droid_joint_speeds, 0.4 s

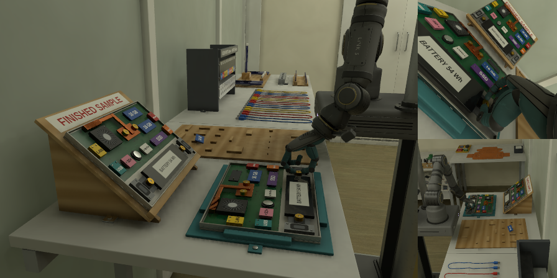R joints -86 42 -7 118 -68 35 144, 228 346 786, 0 0 -100, 100 0 0, 5, tips 14 26 91, 16 50 92, 6 38 58. Torso joints 558. Base. Camera 254 1166 1124, 22 -93 -30, -97 -23 -1

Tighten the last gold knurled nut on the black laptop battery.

[0.00, 0.00, 0.00, 0.00, 0.00, 0.00, 0.00, 0.87, -0.014, -0.030, 0.008, 0.003, 0.033, 0.009, 0.000, 0.000, 0.000, 0.000, 0.000, 0.000, 0.000]
